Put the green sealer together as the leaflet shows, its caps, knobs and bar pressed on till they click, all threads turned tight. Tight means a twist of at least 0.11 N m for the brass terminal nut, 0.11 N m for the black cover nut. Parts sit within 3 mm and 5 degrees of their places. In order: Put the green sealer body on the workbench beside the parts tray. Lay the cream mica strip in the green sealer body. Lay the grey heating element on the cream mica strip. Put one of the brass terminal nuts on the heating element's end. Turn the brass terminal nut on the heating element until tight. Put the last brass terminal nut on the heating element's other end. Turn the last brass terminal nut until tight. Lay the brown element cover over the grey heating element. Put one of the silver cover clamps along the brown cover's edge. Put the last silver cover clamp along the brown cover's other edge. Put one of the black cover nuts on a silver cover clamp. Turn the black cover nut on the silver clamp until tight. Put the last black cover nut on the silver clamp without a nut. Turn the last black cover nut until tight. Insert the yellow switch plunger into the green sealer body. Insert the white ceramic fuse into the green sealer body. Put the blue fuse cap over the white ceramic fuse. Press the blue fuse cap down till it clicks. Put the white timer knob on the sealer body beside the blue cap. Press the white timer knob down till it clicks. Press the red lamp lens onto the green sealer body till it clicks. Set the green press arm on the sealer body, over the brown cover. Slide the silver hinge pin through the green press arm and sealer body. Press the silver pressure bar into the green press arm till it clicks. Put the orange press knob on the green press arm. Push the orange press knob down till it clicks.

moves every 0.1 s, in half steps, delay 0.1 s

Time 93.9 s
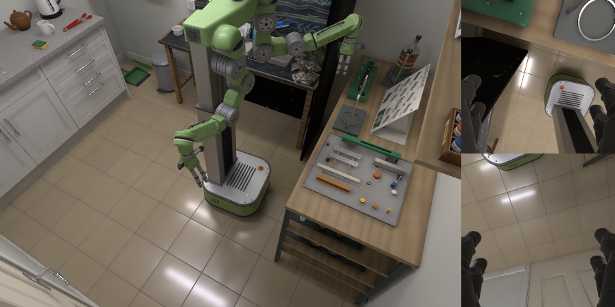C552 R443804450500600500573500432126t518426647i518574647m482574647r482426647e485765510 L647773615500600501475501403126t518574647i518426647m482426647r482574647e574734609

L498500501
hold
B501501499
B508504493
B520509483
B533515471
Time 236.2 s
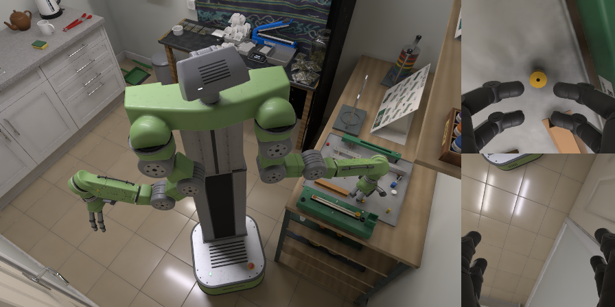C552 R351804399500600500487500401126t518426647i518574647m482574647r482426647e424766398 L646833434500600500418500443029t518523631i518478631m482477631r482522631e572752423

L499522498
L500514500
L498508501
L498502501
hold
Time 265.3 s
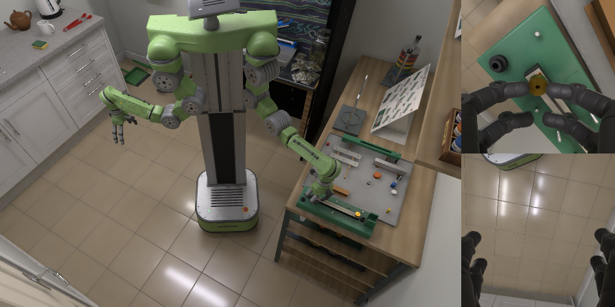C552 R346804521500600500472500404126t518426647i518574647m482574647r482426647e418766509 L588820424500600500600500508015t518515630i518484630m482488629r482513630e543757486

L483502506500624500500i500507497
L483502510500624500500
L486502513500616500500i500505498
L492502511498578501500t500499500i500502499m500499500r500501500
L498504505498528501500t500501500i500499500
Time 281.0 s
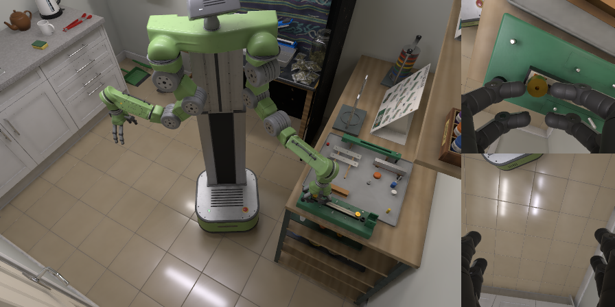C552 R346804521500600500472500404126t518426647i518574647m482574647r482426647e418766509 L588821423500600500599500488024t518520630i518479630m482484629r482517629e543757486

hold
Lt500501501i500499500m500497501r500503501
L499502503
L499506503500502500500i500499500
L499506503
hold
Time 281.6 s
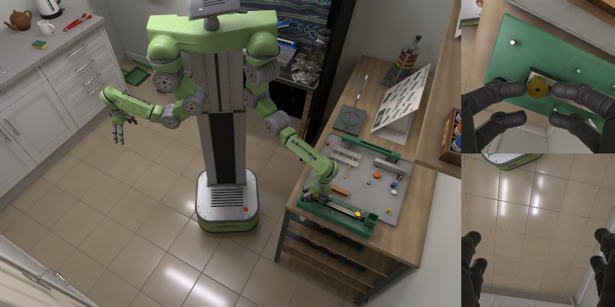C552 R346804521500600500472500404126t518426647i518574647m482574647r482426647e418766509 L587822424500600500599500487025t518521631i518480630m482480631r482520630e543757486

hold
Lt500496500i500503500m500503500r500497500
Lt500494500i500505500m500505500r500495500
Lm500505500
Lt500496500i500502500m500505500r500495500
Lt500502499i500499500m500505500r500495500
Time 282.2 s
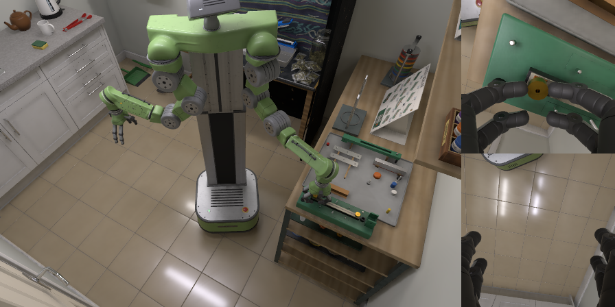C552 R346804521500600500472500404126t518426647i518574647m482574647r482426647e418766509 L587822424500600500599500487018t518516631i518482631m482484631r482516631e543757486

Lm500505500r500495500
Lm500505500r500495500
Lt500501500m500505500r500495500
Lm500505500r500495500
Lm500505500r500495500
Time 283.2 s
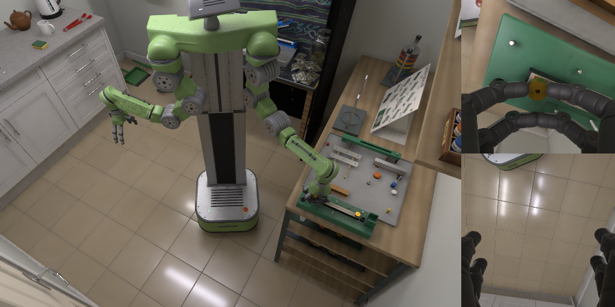C552 R346804521500600500472500404126t518426647i518574647m482574647r482426647e418766509 L588822424500600500599500487015t518514630i518483631m482494631r482505630e543757486

Lt500473476i500538462m500536458r500465459
Li500538463m500535459r500465460
Lt501472477m500536460
hold
L496498502500506500500
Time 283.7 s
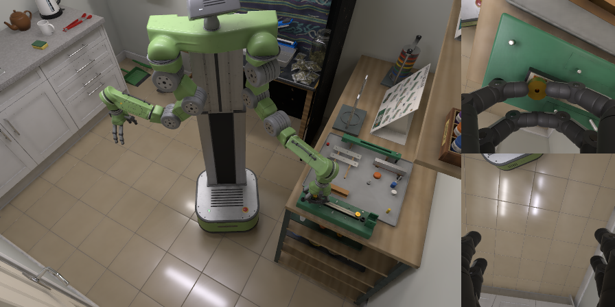C552 R346804521500600500472500404126t518426647i518574647m482574647r482426647e418766509 L588822424500600500599500487014t518513630i518483631m482495630r482505630e543757486

L496500502500510500500
L496500502500508500500
L496500502500504500500
hold
hold
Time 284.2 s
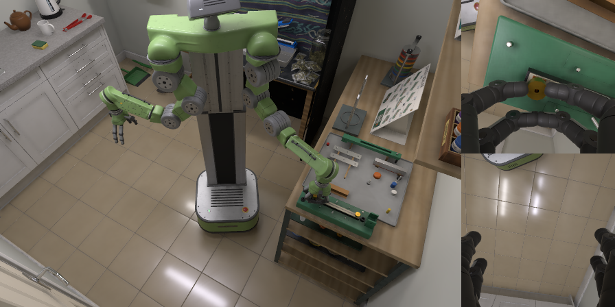C552 R346804521500600500472500404126t518426647i518574647m482574647r482426647e418766509 L587822424500600500598500482014t518513631i518483631m482495630r482505630e542757486

L495500503500522500500
L492500502500540500500
L493500503500532500500
hold
hold
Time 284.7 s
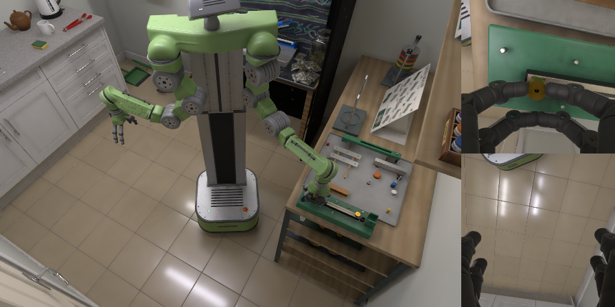C552 R346804521500600500472500404126t518426647i518574647m482574647r482426647e418766509 L587822424500600500593500463014t518513631i518483631m482495630r482505630e542758487

L495500503500522500500
L491500504500540500500
L493500503500532500500
L495500504500514500500
hold
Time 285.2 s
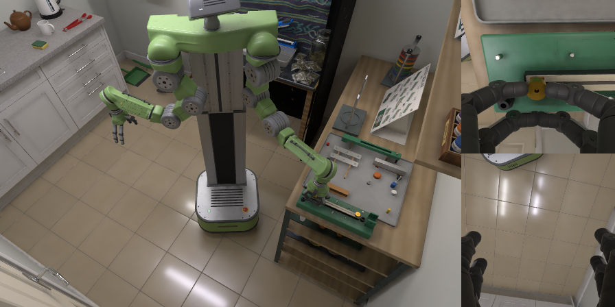C552 R346804521500600500472500404126t518426647i518574647m482574647r482426647e418766509 L586822424500600500584500446014t518513631i518483631m482495630r482505630e541759487

hold
L495500504500522500500
L492500506500540500500
L494500505500532500500
Le495522504
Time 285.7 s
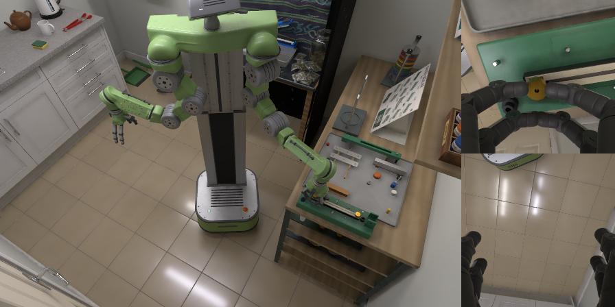C552 R346804521500600500472500404126t518426647i518574647m482574647r482426647e418766509 L585822425500600500572500431014t518513631i518483631m482495630r482505630e541760488

L497500504
hold
Le497514504
hold
hold
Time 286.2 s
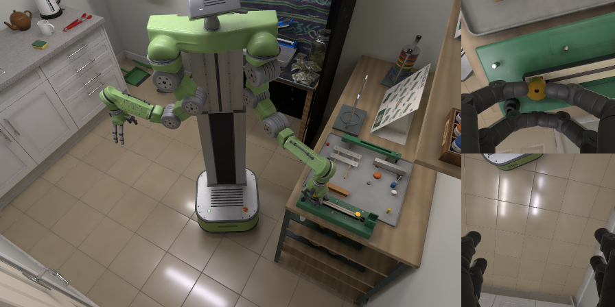C552 R346804521500600500472500404126t518426647i518574647m482574647r482426647e418766509 L585822425500600500572500430014t518513631i518483631m482495630r482505630e541762488

L496500506500522500500
L493500508500540500500
L495500507499532498500
hold
hold
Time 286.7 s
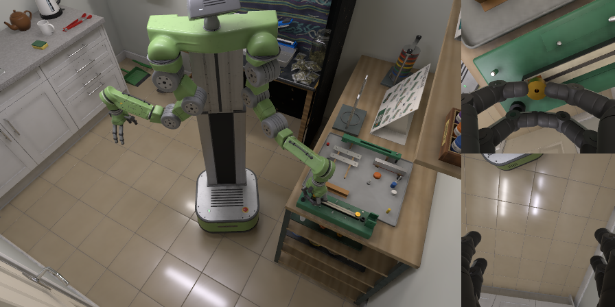C552 R346804521500600500472500404126t518426647i518574647m482574647r482426647e418766509 L584822425500600500557500418014t518513631i518483631m482495630r482505630e540763488

hold
Lt500485489i500525484m500523482r500477483
Lt500501500i500501500m500501500r500499500
Li500500501m500500501r500500501
Lt500501500i500498500m500499500r500501500
L499500503t500501500i500498500m500499499r500501499
Lt500502500i500497500m500498499r500502499
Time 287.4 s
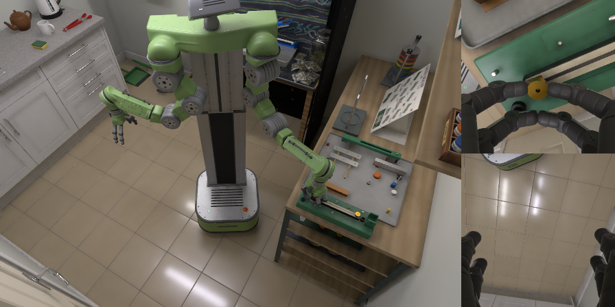C552 R346804521500600500472500404126t518426647i518574647m482574647r482426647e418766509 L584822426500600500557500418019t518516631i518482631m482493631r482507631e540763489

Lt501506499i500492499m500489499r500511499
Lt501507499m500487500r500513500
Lt500504499i500496500m500489500
Lt500499500i500501500
Lt500498500i500504500
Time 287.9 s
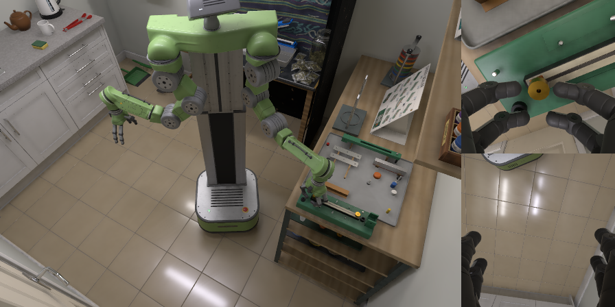C552 R346804521500600500472500404126t518426647i518574647m482574647r482426647e418766509 L584822426500600500557500418031t518522630i518475631m482480631r482520630e540763489

Li500504500
Li500503500
hold
hold
L505498497501454502500
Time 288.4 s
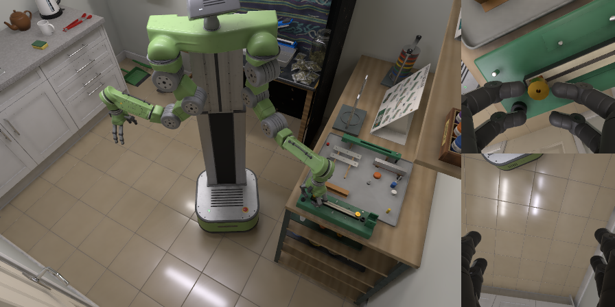C552 R346804521500600500472500404126t518426647i518574647m482574647r482426647e418766509 L584822426500600500557500418026t519521630i518479630m482480631r482521631e540763489

L512498492501408502500
L515498490500386500500
L514500493500392500500t500498500i500503500m500503500r500497500
L510498497498430501500t500495500i500505500m500505500r500495500
L504498500500472500500i500505500m500505500r500495500
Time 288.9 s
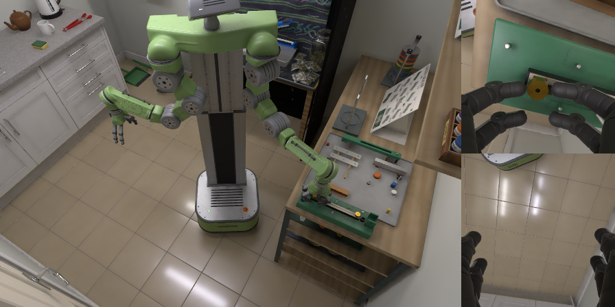C552 R346804521500600500472500404126t518426647i518574647m482574647r482426647e418766509 L587822424499600500599501486020t519518630i518482631m482483631r482518631e543759486

L499500503t500496500i500502500m500505500r500495500
Lt500497500i500499500m500505500r500495500
Lt500502500m500505500r500495500
Lm500505500r500495500
Lm500505500r500495500
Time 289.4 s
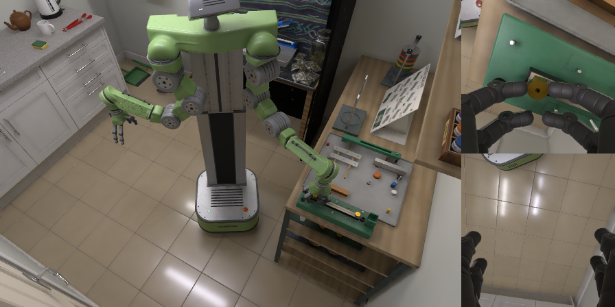C552 R346804521500600500472500404126t518426647i518574647m482574647r482426647e418766509 L587822424500600500599500487021t519518631i518481631m482490631r482511631e543759486

Lm500505500r500495500
Lm500505500r500495500
Lt500493497i500509496m500508495r500493495
Lt500481490i500526484m500523482r500478482
Lt500498500i500502500m500502499r500498499
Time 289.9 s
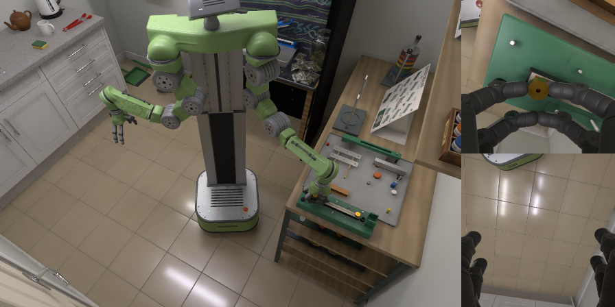C552 R346804521500600500472500404126t518426647i518574647m482574647r482426647e418766509 L587822424500600500599500487015t519515630i518484630m482495629r482506629e543759486

Lt500488494i500517490m500518489r500482489
Lt500478485i500531476m500529473r500470474
Lt500473477i500537464m500535460r500465461
hold
Lt499472477i500538464m500536460r500464461
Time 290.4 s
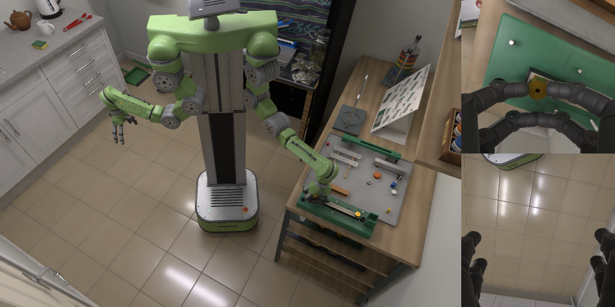C552 R346804521500600500472500404126t518426647i518574647m482574647r482426647e418766509 L587822424500600500599500487015t518514630i518483630m482495630r482505629e543759486

hold
L498498501500506500500i500539463
L496500502500510500500
hold
hold
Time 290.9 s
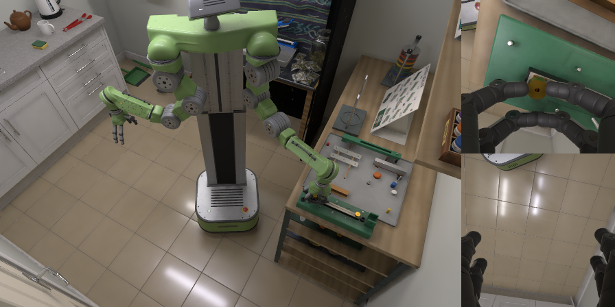C552 R346804521500600500472500404126t518426647i518574647m482574647r482426647e418766509 L587822424500600500598500482014t519513631i518483630m482495630r482505630e543759486

L495500504500522500500
L493500503499542498500
L494500505499534498500
hold
L499500503t499473475
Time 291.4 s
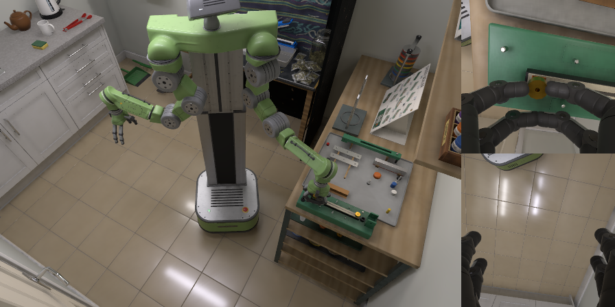C552 R346804521500600500472500404126t518426647i518574647m482574647r482426647e418766509 L586822424500600500593500463014t519514631i518483631m482495630r482505630e542760487

hold
L499500503500504500500
L495500504500522500500
L494500505500538500500
L495500504500532500500
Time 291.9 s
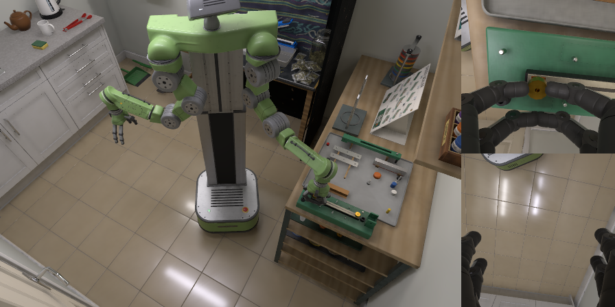C552 R346804520500600500472500404126t518426647i518574647m482574647r482426647e418766509 L586822424500600500587500451014t519513631i518483630m482495630r482505630e542760487

hold
hold
hold
L495500504500524500500
L495500507499542498500
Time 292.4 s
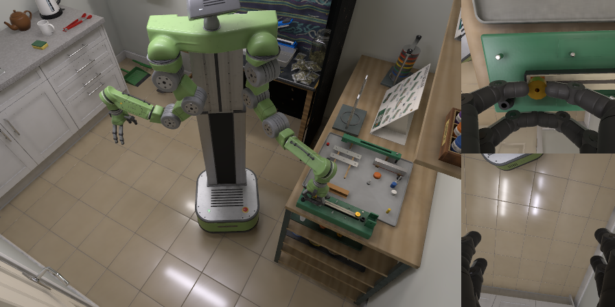C552 R346804521500600500472500404126t518426647i518574647m482574647r482426647e418766509 L585822424500600501581501442014t519513631i518483630m482495630r482505630e541761487

L495500507497534499500
hold
hold
hold
L496500506500522500500
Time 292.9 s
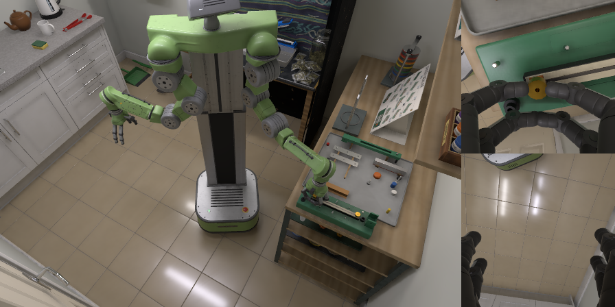C552 R346804520500600500472500404126t518426647i518574647m482574647r482426647e418766509 L585822425500600500572500431014t519514631i518483630m482495630r482505630e541762488

L495500509500542500500
L496500506500534500500
L498500505
hold
hold
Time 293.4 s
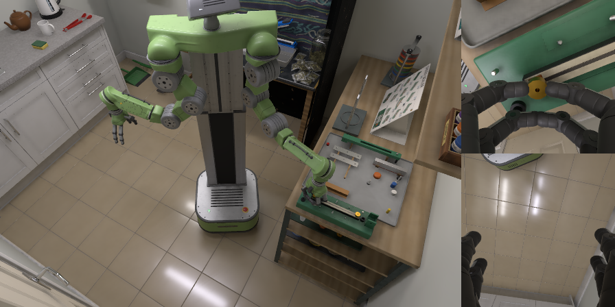C552 R346804521500600500472500404126t518426647i518574647m482574647r482426647e418766509 L584822425500600500557500418014t519514631i518483630m482495630r482505630e540762488

Lt500484489i500525485m500523483r500477483
Lt500501500i500501500m500501500r500499500
Li500500501m500500501r500500501
Lt500501500i500498500m500499500r500501500
Lt500501500i500498500m500499499r500501499
Lt500502499i500497499m500498498r500502498
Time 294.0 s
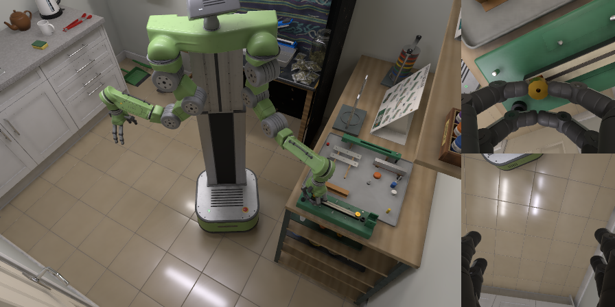C552 R346804521500600500472500404126t518426647i518574647m482574647r482426647e418766509 L584822426500600500557500418018t519516631i518482631m482493632r482507631e540762488

Lt499506499i500492499m500489499r500512499
Lt499507499i500493500m500487500r500513500
Lt499504500i500496500
Lt500499500i500501500
Li500503500
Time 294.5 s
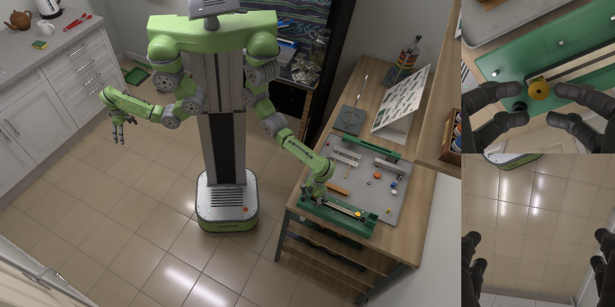C552 R346804521500600500472500404126t518426647i518574647m482574647r482426647e418766509 L584822426500600500557500418032t518523630i518475631m482481631r482519630e540762489

Li500504500
hold
hold
L505498496500454500500
L512498492500408500500
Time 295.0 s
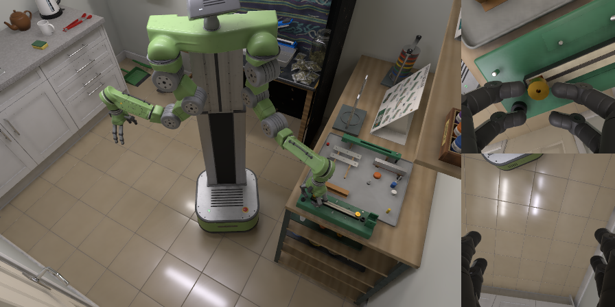C552 R346804521500600500472500404126t518426647i518574647m482574647r482426647e418766509 L584822425500600500566500425025t518521630i518479631m482480631r482520630e541762488

L516498492500386500500
L515500495500392500500t500498500i500503500m500503500r500497500
L510500497500430500500t500496500i500505500m500505500r500495500
L504498500500472500500t500496500i500505500m500505500
Lt500496500i500502500m500505500r500495500
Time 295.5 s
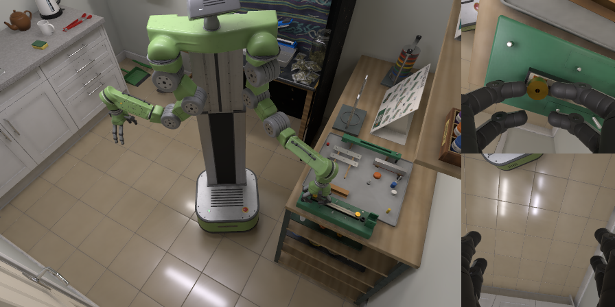C552 R346804521500600500472500404126t518426647i518574647m482574647r482426647e418766509 L587822424500600500599500486020t518518630i518482631m482483631r482517631e542759486

Lt500497500i500499500m500505500r500495500
Lt500500501m500505500r500495500
L498500501500500500500t500502500i500500499m500505500r500495500
Lm500505500r500495500
Lm500505500r500495500
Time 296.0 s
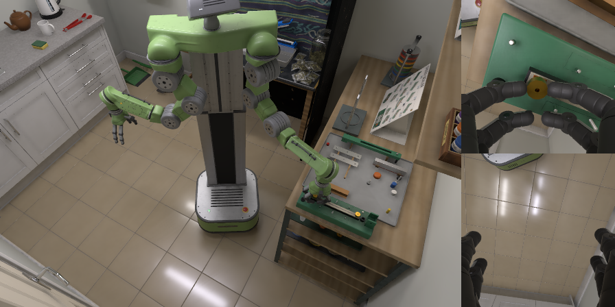C552 R346804521500600500472500404126t518426647i518574647m482574647r482426647e418766509 L587822424500600500599500487020t518517631i518481631m482490631r482510631e542759486

Lm500505500r500495500
Lt500493497i500508496m500508495r500493495
Lt500481489i500525484m500523481r500478482
Lt500498500i500501500m500503499r500498499
L501498502t500488493i500517491m500518488r500482489
